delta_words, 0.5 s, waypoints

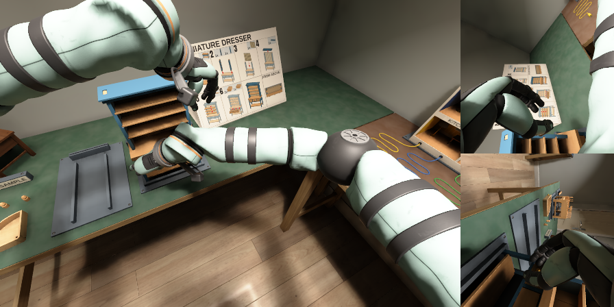R -217 424 328, -29 74 61, -90 1 -44, 17, tips 13 26 104, 17 54 105, 4 57 104. L -61 240 356, -16 97 19, -63 5 -78, 24, tips 13 -21 104, 18 -57 105, 3 -57 105. Base. Camera 522, 0 75 66, 100 0 0

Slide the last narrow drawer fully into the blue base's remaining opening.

R right 1 tipaway 0 open 7t500494500i501503501m500500500 L right 7 up 10 tipaway 0 open 7t500506500i500494500m500494500 B500500499
